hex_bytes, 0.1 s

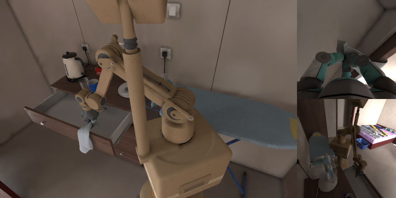R -421 845 826, 0 100 0, -43 0 -90, 9, tips 0 -19 115, 10 6 118, -13 7 117. Camera 1629, -3 63 77, 100 6 0

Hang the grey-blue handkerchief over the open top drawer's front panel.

80180B88D800800800FFF800800800800800800800800800
